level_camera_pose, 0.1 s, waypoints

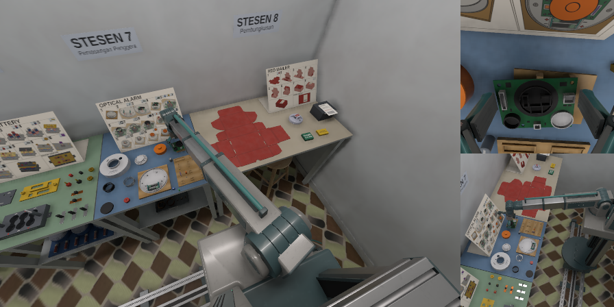R -323 808 672, 0 100 1, 89 0 46, 96. Base. Camera 830, 0 81 59, 100 0 0
R419702418500600501589500546096 B500500500

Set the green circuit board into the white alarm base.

R419702418500600500589500545076 B500499500
